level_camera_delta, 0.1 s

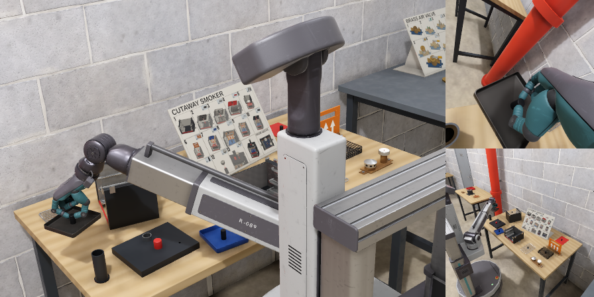R -457 809 1361, 4 100 1, -100 4 9, 0, tips 18 34 104, 19 60 105, 7 32 70, -8 29 64, -17 31 57. Base. Camera 959, -2 41 91, 100 6 0

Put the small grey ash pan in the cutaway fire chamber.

R552490494499501499501t500505496i501491495m500500500r500500499l501500501 B500500500
